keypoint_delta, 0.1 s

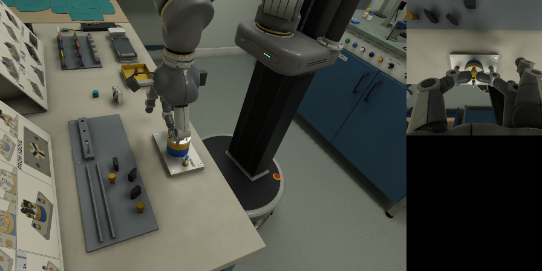R -10 419 476, 0 100 0, -38 0 92, 8, tips 0 -17 158, 30 96 176, 0 14 160, -30 94 176. Base. Camera 1357, 11 66 74, 99 -16 0

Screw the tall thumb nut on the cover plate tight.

R499500499487500506511500495t500505497i500498500m500494497r500500500 B500500500
